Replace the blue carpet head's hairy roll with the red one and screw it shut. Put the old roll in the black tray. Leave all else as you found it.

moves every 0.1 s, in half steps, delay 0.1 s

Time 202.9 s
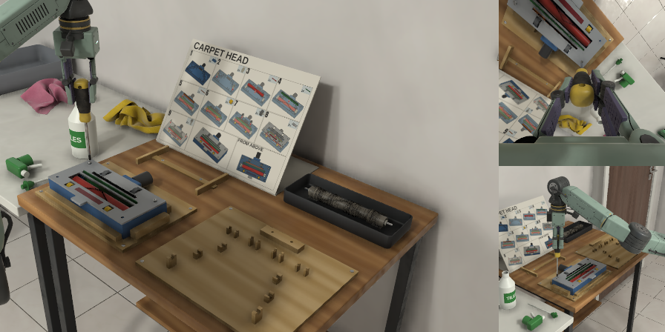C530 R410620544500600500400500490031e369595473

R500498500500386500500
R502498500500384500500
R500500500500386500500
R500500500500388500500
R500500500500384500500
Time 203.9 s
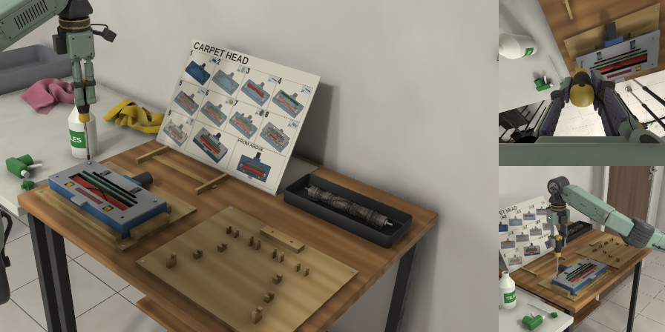C530 R410619544500600500559500419031e369590471

R498500500500384500500
R500498500500386500500e501494494
R500500500500386500500
R500500500500388500500
R500498500500388500500
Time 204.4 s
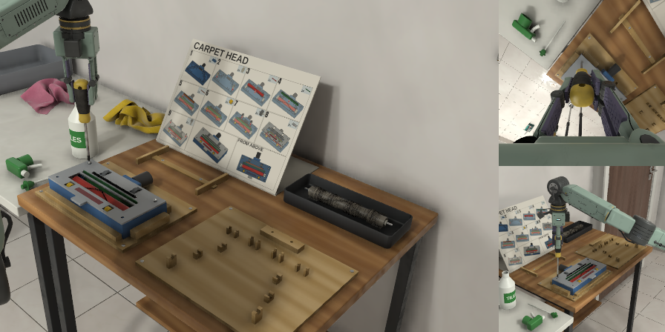C530 R410620544500600500599500512031e369587470

R500498500500384500500
R500500498500386500500
R500500500500390500500e499494496
R500498500500408500500
R500500500500434500500e498504502
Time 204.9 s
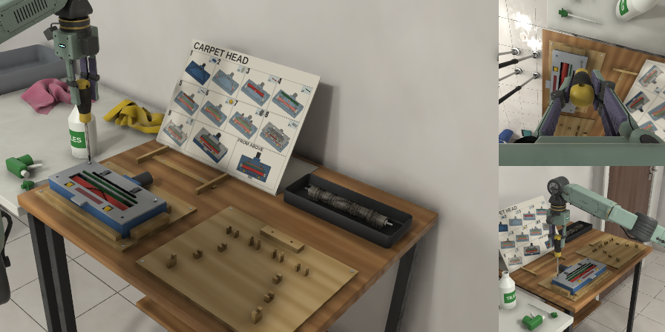C530 R410619544500600500542500591031e370584468

R500500500500464500500
R500500500500488500500
R500498500500498500500
hold
R500500500
R498502500
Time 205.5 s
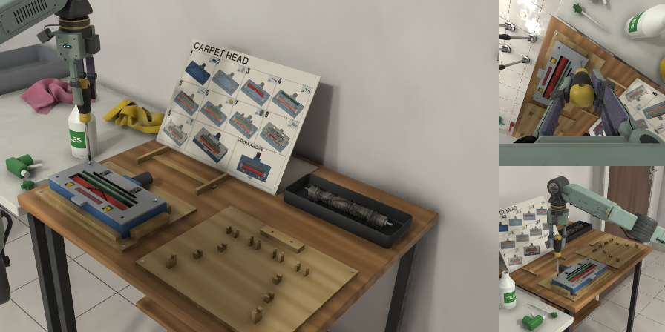C530 R410619544500600500519500598031e369584468

hold
R498504500
R500506500500502500500
R500508500500510500500
R500508500500528500500
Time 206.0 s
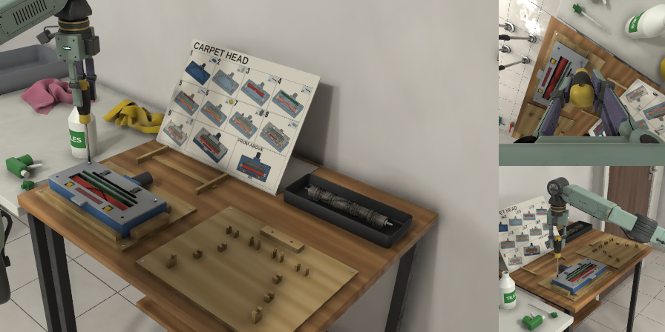C530 R410620545500600500520500598031e369585468

R500506500500564500500
R500504500500598502500
R500504500500614502500
R500504500498616500500
R500504500498616500500
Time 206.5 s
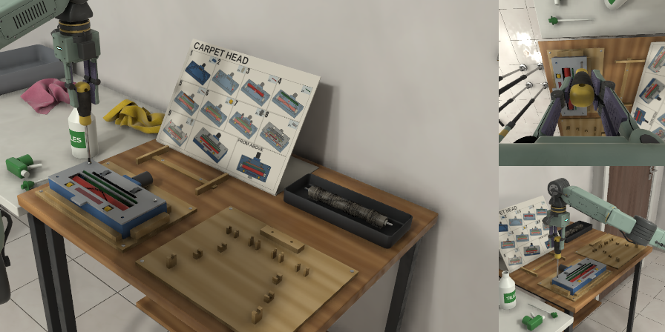C530 R410621544500600501576500565031e368587469

R500504500500618500500
R500504500500620500500
R500504500498618500500
R500504500500620502500
R498504500500618500500
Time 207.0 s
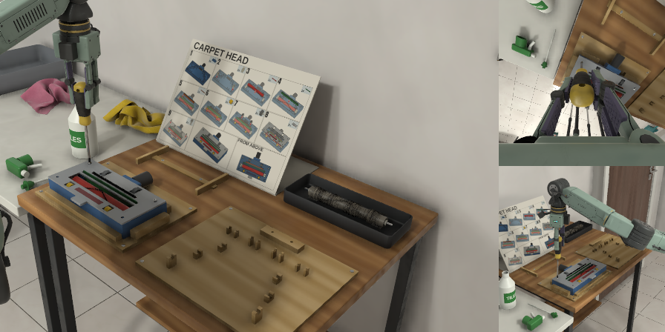C530 R411621544500600500588500453031e368592471

R498504500500618500500
R498504500500618500500
R500504500500618502500
R500504502500616502500
R498504502500620500500
